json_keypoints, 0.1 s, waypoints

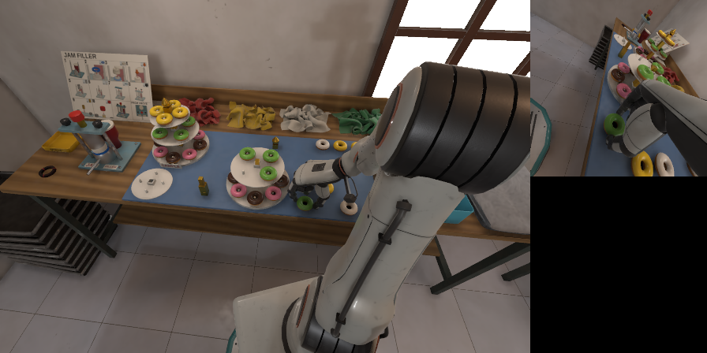R 441 -110 35, 0 0 -100, 61 79 0, 32, tips 21 29 177, 22 103 178, 8 62 105, -14 58 93, -30 56 84. Base. Camera 16 138 726, 63 -15 -76, -23 -97 0
{"arm": {"points": [441.4, -109.5, 155.0, 425.2, -130.2, 35.1, 456.6, -89.1, 34.9], "thumb": [21.1, 29.2, 176.5], "index": [21.6, 102.7, 178.2], "middle": [8.5, 61.8, 104.6], "ring": [-13.9, 57.5, 92.7], "little": [-30.3, 56.0, 83.8]}, "base": [0.0, 0.0, 0.000]}

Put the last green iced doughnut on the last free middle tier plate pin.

{"arm": {"points": [440.8, -110.4, 155.2, 430.0, -124.4, 35.1, 452.0, -95.1, 35.3], "thumb": [21.2, 32.0, 176.1], "index": [21.6, 98.5, 177.5], "middle": [8.9, 61.8, 100.8], "ring": [-13.9, 57.5, 89.8], "little": [-29.6, 56.0, 80.8]}, "base": [0.1, 0.5, 0.000]}
